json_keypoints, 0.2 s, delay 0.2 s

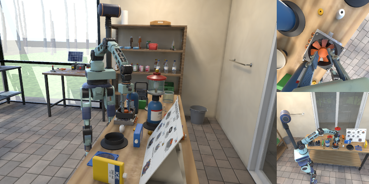R 678 90 96, 0 -1 -100, 28 -96 1, 37. Base. Camera 1916 -292 573, -90 35 -26, 35 94 3
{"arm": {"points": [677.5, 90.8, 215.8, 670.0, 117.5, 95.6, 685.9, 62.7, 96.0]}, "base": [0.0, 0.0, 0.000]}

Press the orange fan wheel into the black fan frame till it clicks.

{"arm": {"points": [676.7, 90.7, 199.7, 671.0, 111.7, 79.6, 683.3, 69.3, 79.8]}}
